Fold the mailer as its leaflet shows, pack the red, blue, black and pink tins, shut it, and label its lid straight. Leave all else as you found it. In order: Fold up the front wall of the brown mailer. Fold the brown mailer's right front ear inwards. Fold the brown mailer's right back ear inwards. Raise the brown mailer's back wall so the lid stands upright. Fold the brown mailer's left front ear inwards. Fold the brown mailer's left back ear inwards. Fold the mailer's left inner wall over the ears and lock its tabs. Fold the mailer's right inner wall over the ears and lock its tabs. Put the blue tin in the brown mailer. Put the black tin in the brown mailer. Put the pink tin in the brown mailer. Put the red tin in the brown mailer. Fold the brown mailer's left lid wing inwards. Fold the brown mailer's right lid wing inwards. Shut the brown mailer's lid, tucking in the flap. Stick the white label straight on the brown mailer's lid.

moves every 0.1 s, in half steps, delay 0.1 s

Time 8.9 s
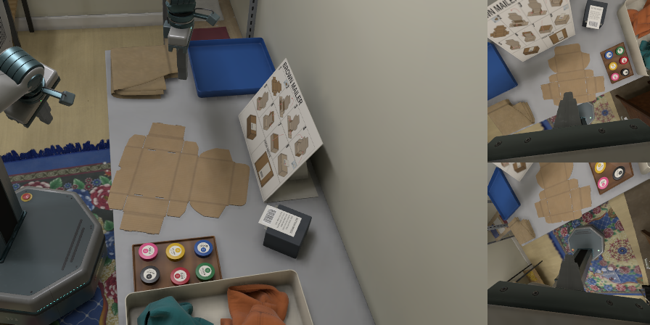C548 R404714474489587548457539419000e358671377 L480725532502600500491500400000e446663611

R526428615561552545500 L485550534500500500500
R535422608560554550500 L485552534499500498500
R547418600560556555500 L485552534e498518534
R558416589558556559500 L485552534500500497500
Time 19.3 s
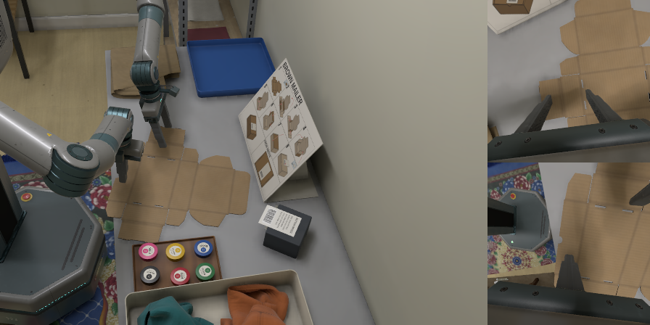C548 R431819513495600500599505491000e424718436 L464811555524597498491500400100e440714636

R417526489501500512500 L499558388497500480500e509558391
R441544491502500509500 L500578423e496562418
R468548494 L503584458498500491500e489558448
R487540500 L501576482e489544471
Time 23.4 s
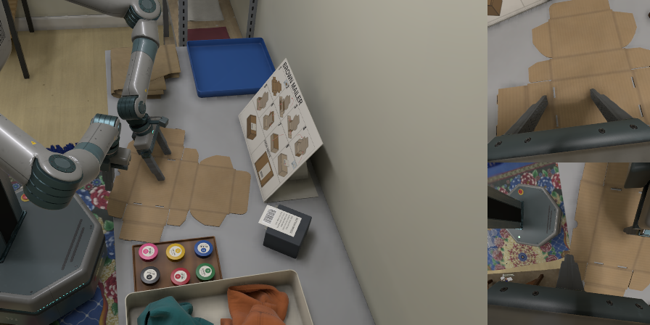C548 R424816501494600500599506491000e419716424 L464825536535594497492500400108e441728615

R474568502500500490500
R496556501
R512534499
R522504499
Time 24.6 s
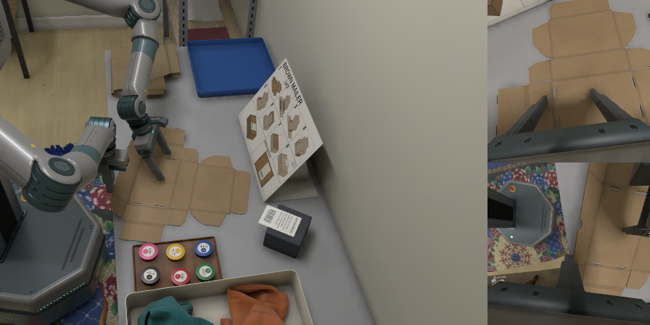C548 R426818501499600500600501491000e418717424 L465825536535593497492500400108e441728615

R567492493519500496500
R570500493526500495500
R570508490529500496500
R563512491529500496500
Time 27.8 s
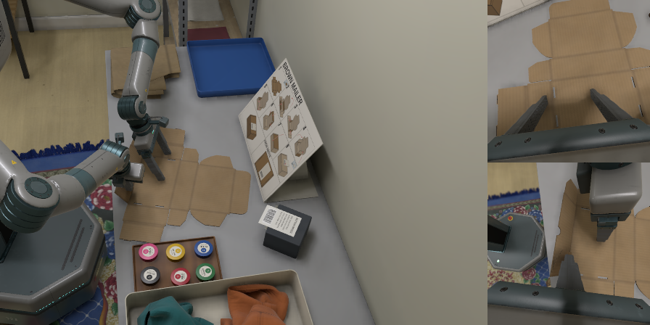C548 R439819506503593535600500491000e409720412 L465825536535594497492500400108e441728615

R577506456481542514500
R601506438474564519500
R605504430473578520500
R590504431473588517500e530484530
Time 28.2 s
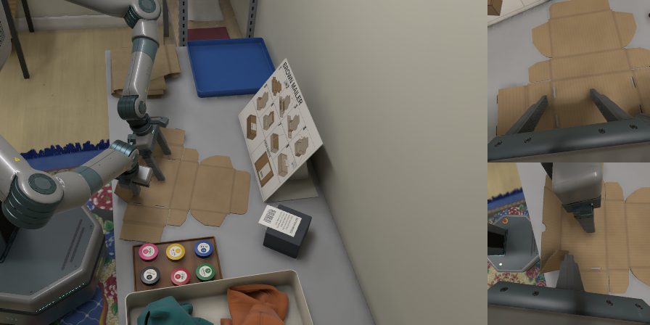C548 R448820501504596528596504474000e411719415 L465825536535594497492500400108e441728615

R576504431474596512500e523486525
R564504432476602508500e518492521
R560504433478604507500e518492521
R557506433478606507500
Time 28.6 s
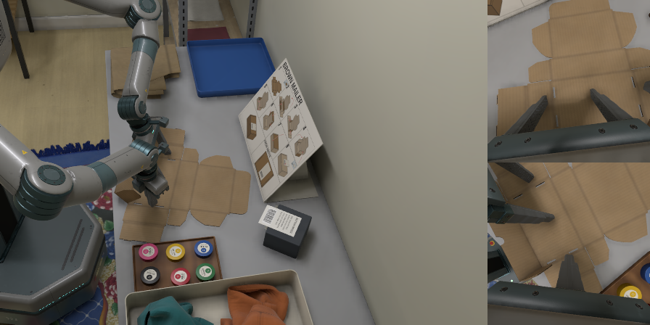C548 R461820491505599512572505430000e415717419 L465825536535594497492500400108e441728615

R557506433478606507500
R556506434478606507500
R553508434478600507500
R544520445484572505500
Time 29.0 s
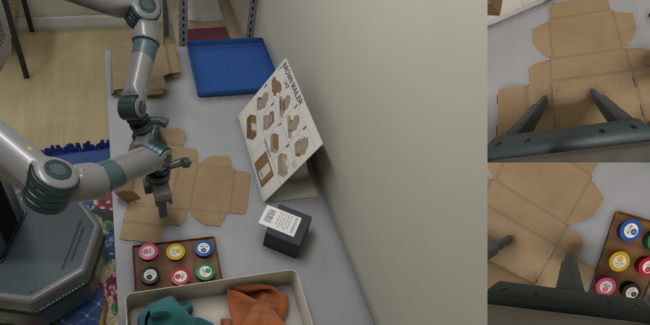C548 R470820480504600497522497403000e418718424 L465825536535594497492500400108e441728615

R531532457490542503500
R518538477e507512520
R508534491
R505524504
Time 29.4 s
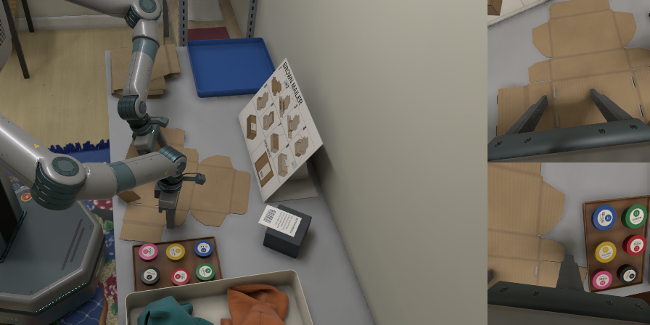C548 R475823473499599490492490401000e420721428 L465825536535594497492500400108e441728615

R503516510
R503510518
R504504519
R504500515
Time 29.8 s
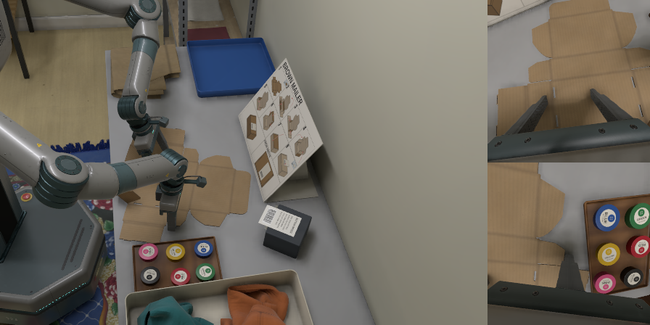C548 R476827474499599489491489401000e421722430 L465825536535594497492500400108e441728615

R502496513
R503494510
hold
hold
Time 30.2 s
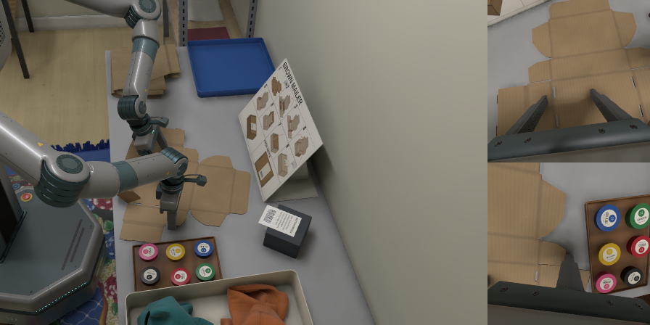C548 R476826474499599488490488401000e421722431 L465825536535594497492500400108e441728615

hold
hold
R504492512
R507482512
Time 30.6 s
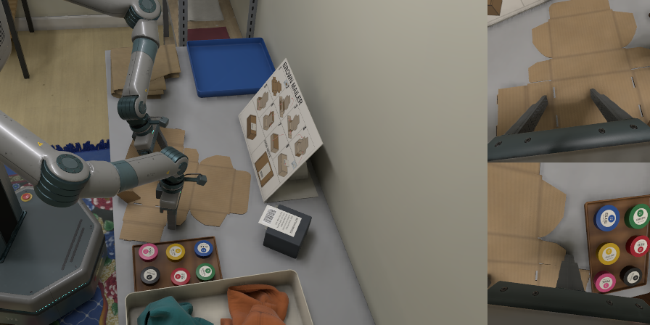C548 R476826474499599488490488401000e421721431 L465825536535594497492500400108e441728615

R508468517
R507458522504498499500
R507452530
R508454531507498500500
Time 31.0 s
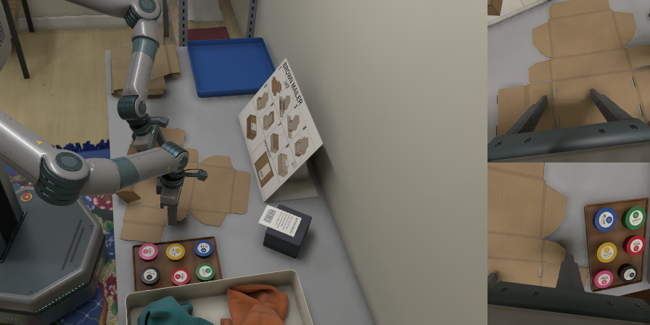C548 R476821475499599488491488401000e422719431 L465825536535594497492500400108e441728615

R507466520512500499500
R504486499513500498500
R501516477513500498500
R496540461512500499500e474512465 L497534502
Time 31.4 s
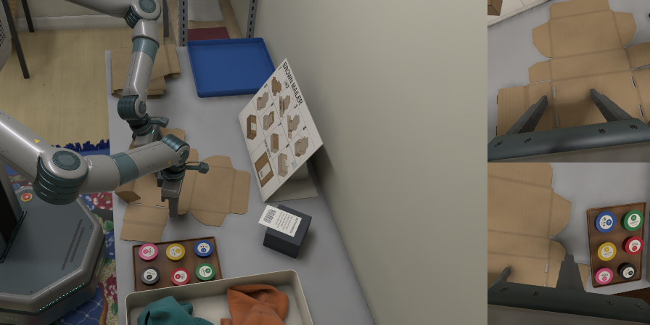C548 R477815478499600493491493401000e421717429 L465825536535594497492500400108e441728615

R494560462512500499500e477522475
R498566474
R501554494507500500500
R501534512
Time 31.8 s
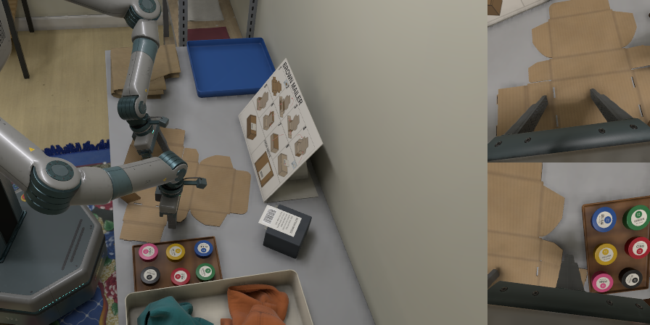C548 R476824473500600499491499400000e418720425 L465825536535594497492500400108e441728615

R503504520
R502484523
R503470525
R505462526
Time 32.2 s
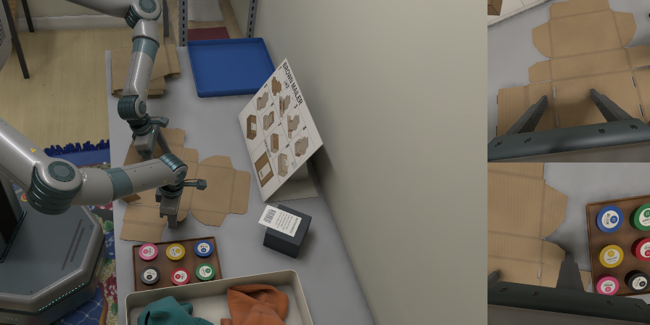C548 R476824475500600500491500400000e418722426 L465825536535594497492500400108e441728615

R504462532
R505464536
R505470541
R506476545
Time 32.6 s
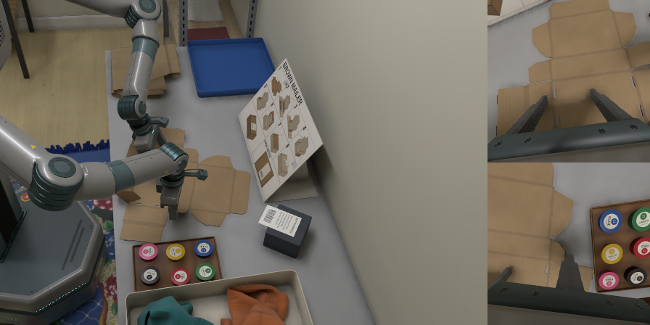C548 R477818479500600500491500400000e419719427 L465825536535594497492500400108e441728615

R506486555506500498500
R508494564512500499500
R508504571520500497500e506510515
R508514574526500498500e501518512
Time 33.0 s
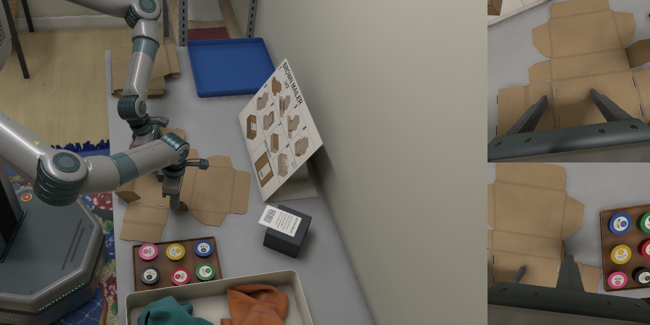C548 R478815488500600503491503400000e421718429 L465825536535594497492500400108e441728615

R507530567528500497500
R507544560528500497500
R505556546526500498500
R504558532523500498500
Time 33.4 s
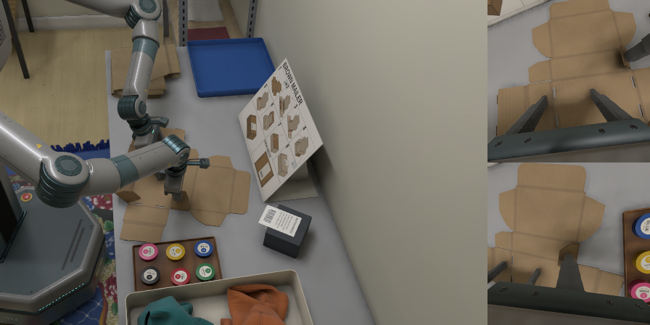C548 R479819498502598517491517402000e421723431 L465825536535594497492500400108e441728615

R501546519
hold
hold
R500508500502494499500
